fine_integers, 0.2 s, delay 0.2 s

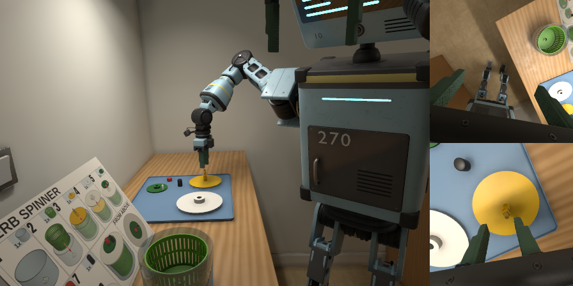R 89 -597 100, 1 0 -100, -92 -39 0, 40. L 485 30 530, 1 0 -100, 0 -100 0, 110. Base. Camera 915 214 493, -72 -65 -25, -66 75 -5
8928,-59703,9960,-26146,17409,-113,3959,48504,3005,53022,31411,8,133,11000,0,0,0

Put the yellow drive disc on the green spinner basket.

8274,-60253,9870,-26256,17253,20,3959,48552,3031,53021,31415,9,129,11000,-2,28,-2
